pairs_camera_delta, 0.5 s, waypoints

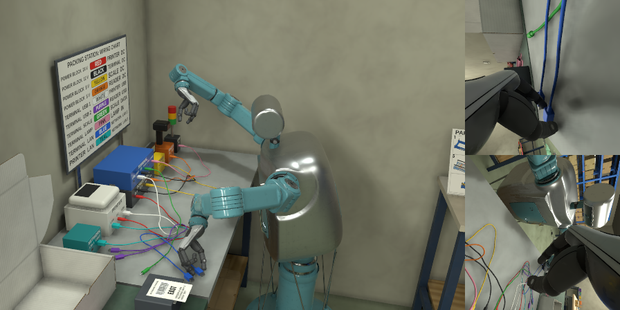R -209 -152 2054, -33 94 -14, 86 23 -46, 15, tips 15 26 124, 15 68 125, 6 44 74. L -114 374 1554, 41 88 -22, 78 -22 59, 16, tips 15 -25 124, 15 -68 126, 6 -44 74. Base. Camera 974, 4 -92 -40

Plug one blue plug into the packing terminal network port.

R: position x=+0 y=+0 z=+0 grip=+1 thumb thumb_x=+0 thumb_y=+0 thumb_z=+0 index index_x=+0 index_y=-1 index_z=+0 middle middle_x=+0 middle_y=+0 middle_z=+0 | L: position x=+0 y=+0 z=+0 grip=-16 thumb thumb_x=+1 thumb_y=-9 thumb_z=+0 index index_x=+1 index_y=+12 index_z=+0 middle middle_x=-1 middle_y=+0 middle_z=+0 | base forward=+0 left=+0 turn_left=+0.0
